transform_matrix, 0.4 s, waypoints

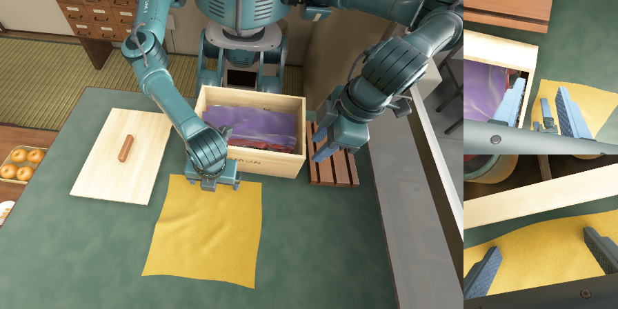R 562 -10 754, -14 0 -99, 2 100 0, 101. L 526 209 915, 0 -17 -99, 100 -3 0, 39. Base. Camera 828 57 1342, -52 -5 -85, -12 99 2
right matrix: -0.990 0.022 -0.140 0.562 0.022 1.000 0.003 -0.010 0.140 0.000 -0.990 0.754; gripper: 0.101
left matrix: 0.029 1.000 -0.001 0.526 0.985 -0.029 -0.169 0.209 -0.169 0.004 -0.986 0.915; gripper: 0.039
base: 0.000 0.000 0.000

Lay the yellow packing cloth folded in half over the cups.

right matrix: -0.996 -0.090 -0.020 0.580 -0.090 0.996 0.002 -0.022 0.020 0.003 -1.000 0.773; gripper: 0.093
left matrix: -0.044 0.999 0.021 0.563 0.973 0.047 -0.227 0.194 -0.228 0.011 -0.974 0.900
